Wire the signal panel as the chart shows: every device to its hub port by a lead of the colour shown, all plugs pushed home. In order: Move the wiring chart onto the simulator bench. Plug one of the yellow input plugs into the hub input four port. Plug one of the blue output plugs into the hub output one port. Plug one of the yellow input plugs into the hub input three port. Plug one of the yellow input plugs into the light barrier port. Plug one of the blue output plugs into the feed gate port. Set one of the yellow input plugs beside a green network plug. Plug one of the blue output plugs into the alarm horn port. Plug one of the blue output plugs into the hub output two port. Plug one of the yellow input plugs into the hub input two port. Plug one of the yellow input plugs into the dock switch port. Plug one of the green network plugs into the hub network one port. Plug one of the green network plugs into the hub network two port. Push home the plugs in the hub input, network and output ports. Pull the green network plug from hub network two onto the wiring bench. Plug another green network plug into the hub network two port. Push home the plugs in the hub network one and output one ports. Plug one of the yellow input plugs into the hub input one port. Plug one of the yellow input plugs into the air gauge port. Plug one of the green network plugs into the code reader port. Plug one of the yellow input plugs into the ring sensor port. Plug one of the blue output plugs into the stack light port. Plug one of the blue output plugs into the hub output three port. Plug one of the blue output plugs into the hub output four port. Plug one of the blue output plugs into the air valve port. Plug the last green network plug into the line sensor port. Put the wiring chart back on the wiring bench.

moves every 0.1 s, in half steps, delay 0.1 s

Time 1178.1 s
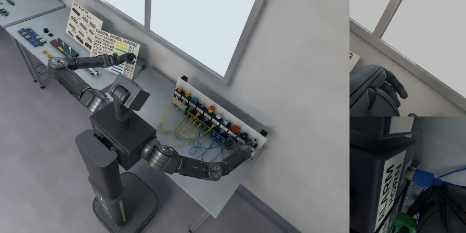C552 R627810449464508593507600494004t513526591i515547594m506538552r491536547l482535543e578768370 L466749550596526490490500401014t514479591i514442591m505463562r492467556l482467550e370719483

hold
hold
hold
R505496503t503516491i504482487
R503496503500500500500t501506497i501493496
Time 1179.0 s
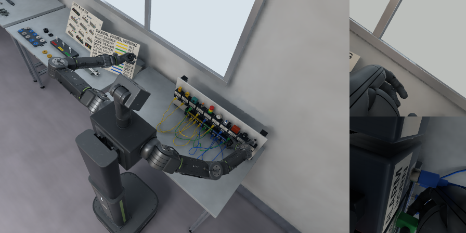C552 R628810450465508593507600494005t513525591i515549594m506538552r491536547l482535543e578768371 L467749551596526490490500401014t514479591i514442591m505463562r492467556l482467550e370719483

Rt500494500i499506499m500500502r500499501l500500501
Rt500494500i499511498m500499506r500500503l501498502
Rt501497500i499508499m500498506r500498505l500499504
R499498496499500498500t501501500i500504499m500499506r500499503l500499503
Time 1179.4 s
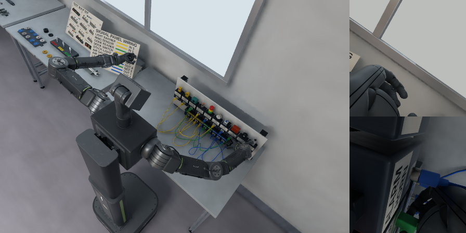C552 R628810450464508593507600494014t513519591i514555593m506537555r491536548l482534544e578768370 L467749551596526490490500401014t514479591i514442591m505463562r492467556l482467550e370718483

R496498493498508494500m500500502r500498503
R492498491494516490500m499500503r500499503l500500503
R488498486491524484500t500501500m499500503
R486496483489526481500
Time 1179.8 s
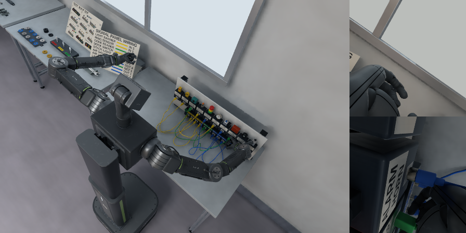C552 R627810450467511594510599492015t514520591i514559592m505536560r492534553l482533547e578768367 L467749551596526490490500401014t514479591i514442591m505463562r492467556l482467550e370718483

R482496482485520476500i500499500m500501502r500500501
R479496479481510474500r500500501l501500501
R483496483477504470500
R490498488474500470500
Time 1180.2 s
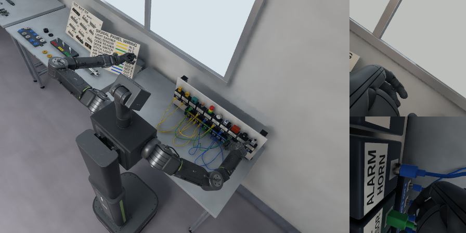C552 R626810447480521596519597483014t514520591i514558592m505537563r492533555l482533549e577767355 L467749550596526490490500401014t514479591i514442591m505463562r492467556l482467550e370718483

R495498494473500468500
R496498498473500468500
R499496498471500467500
R499496498471500467500
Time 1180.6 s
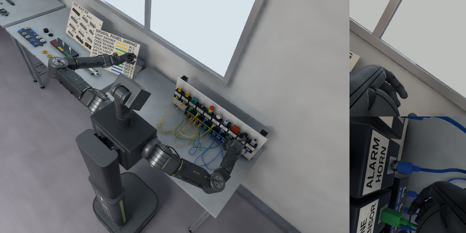C552 R625811446485537592534589470014t514520591i514558592m505537563r492533555l482533550e578764352 L467749551596526490490500401014t514479591i514442591m505463562r492467556l482467550e370718483

R500496500471500467500
R499498498471500467500
R500496500471500467500e507490515
R499498498471500467500
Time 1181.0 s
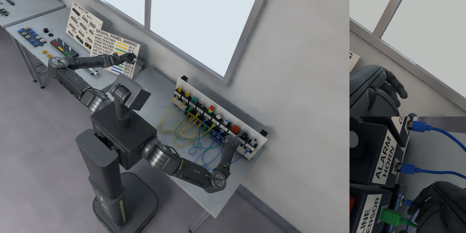C552 R625811446492553585549576457014t514520591i514558592m505537563r492533555l482533550e579763353 L467749551596526490490500401014t514479591i514442591m505463562r492467556l482467550e370718483

R497498500471500467500
R497498500471500467500
R499496498471502467500
R500494497473500468500
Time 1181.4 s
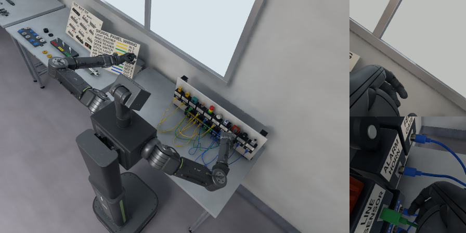C552 R625812445503566575561559447014t514520591i514558592m505537563r492533555l482533550e580762356 L467749551596526490490500401014t514479591i514442591m505463562r492467556l482467550e370719483

R502480490482494476500
R503464482490484485500
R494454463495476494500
R483452446499470498500
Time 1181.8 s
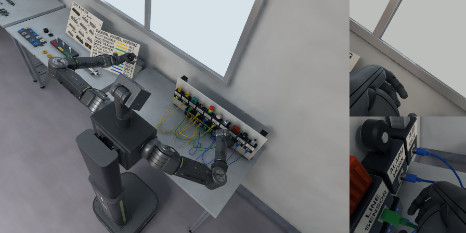C552 R626810444511573568569543442014t514520591i514558592m505537563r492533555l482533550e580761357 L467750551596526490490500401014t514479591i514442591m505463562r492467556l482467550e370718483

R481464453500474500500
R485476468
hold
hold
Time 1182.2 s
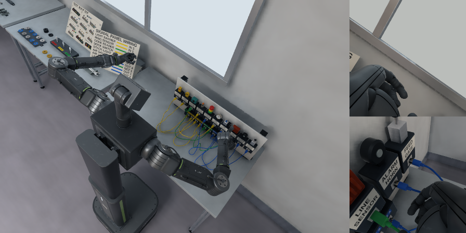C552 R623804438503573568577542452014t514520591i514558592m505537563r492533555l482533550e580756348 L466749550596526490490500401014t514479591i514442591m505463562r492467556l482467550e370718483

hold
hold
hold
hold
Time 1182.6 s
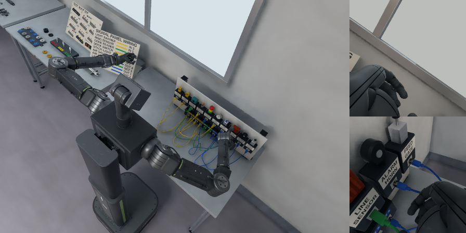C552 R623803437501573568577542453014t514520591i514558592m505537563r492533555l482533550e580756347 L467749551596526490490500401014t514479591i514442591m505463562r492467556l482467550e370719483

hold
R500500497
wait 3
R496500498501498502500
R489500499505492506500
R480500501511486509500e491508484
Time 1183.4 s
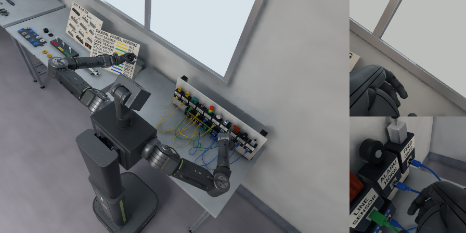C552 R623803437501573568577542453014t514520591i514558592m505537563r492533555l482533550e580756347 L467749551596526490490500401014t514479591i514442591m505463562r492467556l482467550e370719483

R472496501516480513500e485516473
R467490499522474513500e478524466
R468480493529470512500e473524457
R471466488533466508500e468524448
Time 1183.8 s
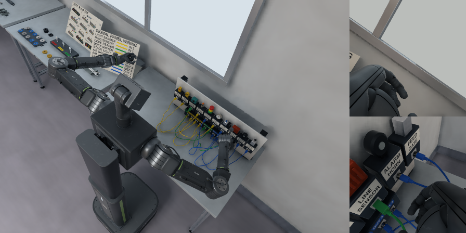C552 R619803438491568572579550463014t514520591i514558592m505537563r492533555l482533550e579757344 L467749551596526490490500401014t514479591i514442591m505463562r492467556l482467550e370718483

R476450481539466503500e465518441
R484432472543466495500e462512435
R493414464546468487500e460506432
R503398455549472477500e459496427
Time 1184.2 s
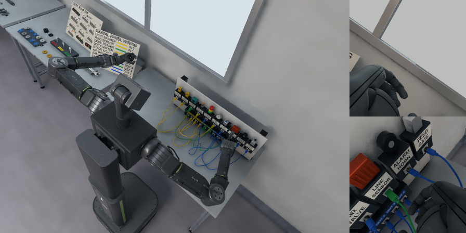C552 R614797436475554581581557487014t514520591i514558592m505537563r492533555l482533550e573760335 L467749551596526490490500401014t514479591i514442591m505463562r492467556l482467550e370718483

R508386448546476468500e458488430
R513378444544480459500e460480432
R514372443540484455500e463472439
R514372446535488452500e467466444
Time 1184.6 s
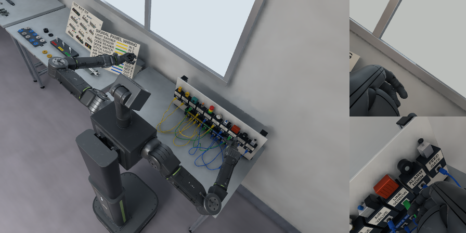C552 R615780430470537588589545511014t514520591i514558592m505537563r492533555l482533550e567759324 L467749550596526490490500401014t514479591i514442591m505463562r492467556l482467550e370718483

R512376453531490453500e474464454
R507388459526494454500e479466463
R504400468521496460500e483466467
R502418475518498466500e488472476
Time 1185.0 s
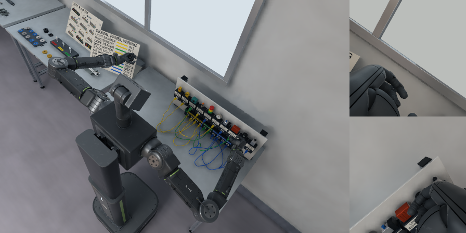C552 R617761422473529592596519522014t514520591i514558592m505537563r492533555l482533550e563754317 L467749550596526490490500401014t514479591i514442591m505463562r492467556l482467550e370719483

R500438482512498474500e491478484
R498458489508498482500e495486491
hold
hold
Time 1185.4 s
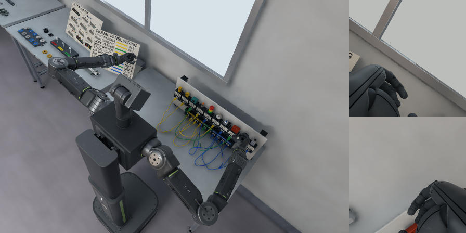C552 R618751419476527593597502524014t514520591i514558592m505537563r492533555l482533550e561750313 L467749551596526490490500401014t514479591i514442591m505463562r492467556l482467550e370719483

hold
hold
hold
B495500500
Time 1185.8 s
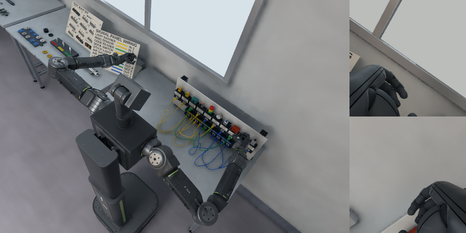C552 R618749419476526594597500524014t514520591i514558592m505537563r492533555l482533550e561750313 L467749551596526490490500401014t514479591i514442591m505463562r492467556l482467550e370719483

B482500500
B467500501
B460500501
B464500501
